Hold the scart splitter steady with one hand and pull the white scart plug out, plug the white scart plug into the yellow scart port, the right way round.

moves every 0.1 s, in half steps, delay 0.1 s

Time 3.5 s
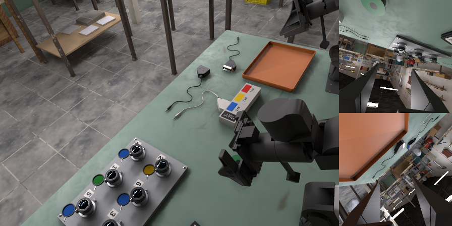C545 R592634469418550528445443439075 L515634334430559541460515410075

hold
R496500498502494499500 L499500510500502496500
R491500492506486494500 L497502527498506488500
R478502482513468490500 L493504557494510478500
R467504470519448485500 L489506589488516468500
R458506462527432482500 L487512618484518463500
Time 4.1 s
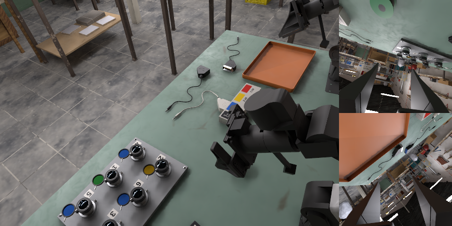C545 R588634466417553516455451426075 L514634344441569542456517412075

R452510456531422482500 L490516635481520463500
R447514452532418484500 L497522640477518465500
R448518449534418487500 L505522638478516469500
R447522443533418490500 L516524636475516473500
R446526438532416496500 L529524635474516478500
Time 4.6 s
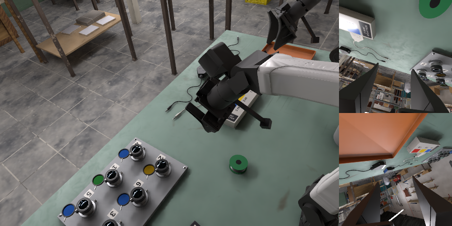C545 R576637454426563477510476403075 L514638375468588534448514416075

R447530431530416499500 L544530629473516481500
R451532427528416500500 L558534621472514484500
R457532428524424502500 L561534603473514485500
R465530435521434504500 L560530585476512491500
R476526449515452503500 L548524560481508495500
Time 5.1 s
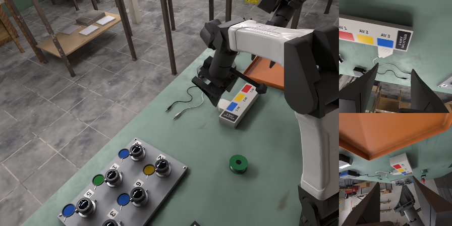C545 R565644437449570450567496426075 L526645402483597517440504420075

R485518465511466503500 L536518539486506496500
R491512480505480501500 L521512520
R495506491
hold
hold
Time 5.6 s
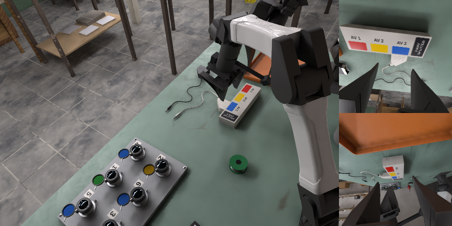C545 R563646432457572445578500438075 L531647407485598512437500422075

R499502503 L498504501
R499510503 L498518504
R500518504 L499536505
R499522505 L499544505
R499522505 L499544505
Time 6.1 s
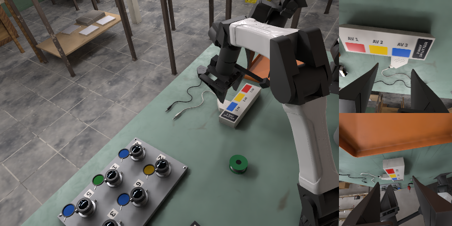C545 R563648433457572445578500438075 L531651408485598512437500422075

R498516504 L498528504
L497514502
hold
R500500500
R499502498 L497504499500498500491
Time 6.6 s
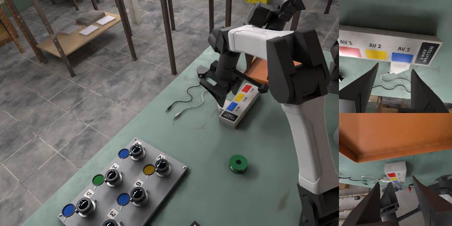C545 R563651434457572446578500438075 L531656408485598512437500422075

R494510494500502500500 L488510500498494501500
R489520488499502498500 L480518498499490503500
R482534480498504497500 L477530497500488504500
R479540475500504496500 L482538497500486504500
R477540476500506496500 L489534497
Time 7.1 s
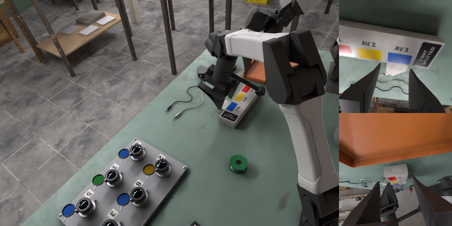C545 R560656430457572446577498436075 L527661408482598511443499418066

R481536479 L495526499
R486528483 L497514499500498500500
R491518489
R494510494
hold
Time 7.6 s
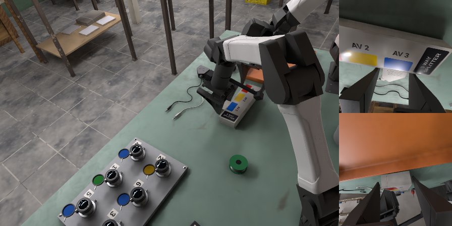C545 R557662427457573447576497435075 L527664408482598510445499416066

L500504500
R500502500499500498460 L500504500500500500460
R500502500499500498460 L497502499500500500460
R500500500500500500460 L498502501500500500460
R500500500500500500490 L500502500500500500490
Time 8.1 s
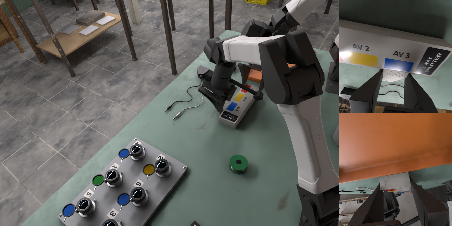C545 R557662427457573446576497435060 L527664408482598511445499416046

R500500500500500500490 L499502498500500500490
R500500500500500500490 L499502498500500500490
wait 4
R532514496499498487500 L478496517508498509500
R561528490499494473500 L456490536517492518500
R585532484495492464500 L431484553527474526500
R600534477494488457500 L414480563533464534500
R602532476494488457500 L415480569529496539500
L418480574525526539500
